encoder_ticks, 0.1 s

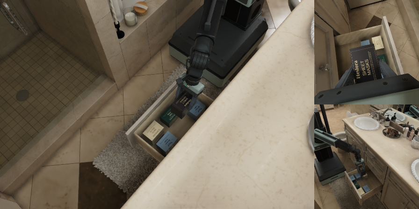R joints -25 176 -9 -71 26, 775 292 324, 36 1 -93, 0 -100 -1, 66. Torso joints 415. Camera 1265 654 1576, -29 -32 -90, -66 75 -6
1767,176,1947,1243,2346,66,415

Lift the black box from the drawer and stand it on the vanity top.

1769,180,1952,1233,2343,56,443
